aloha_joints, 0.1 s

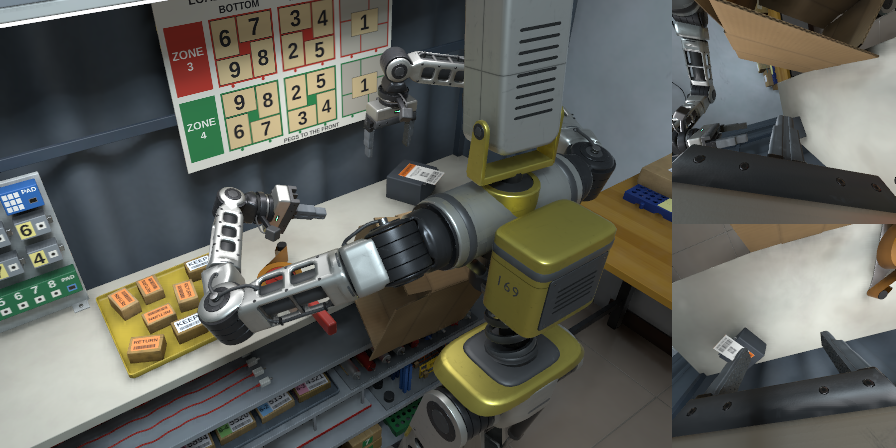R joints 104 23 -84 90 97 -99 70, 468 -69 270, 11 -1 -99, 5 100 0, 98. L joints 46 58 -45 95 137 -78 -8, 405 163 197, -19 -92 -34, 40 25 -88, 0. Torso joints 455. Base. Camera -476 641 890, 70 -41 -59, -53 -85 -3
[0.799, 1.016, -0.784, 1.664, 2.384, -1.367, -0.132, 0.00, 1.809, 0.407, -1.469, 1.564, 1.688, -1.730, 1.226, 0.89, 0.455, 0.000, 0.000, 0.000]

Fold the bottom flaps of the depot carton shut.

[0.619, 1.031, -0.640, 1.703, 2.400, -1.369, 0.087, 0.00, 1.810, 0.406, -1.468, 1.564, 1.689, -1.731, 1.225, 0.89, 0.455, 0.000, 0.000, 0.000]
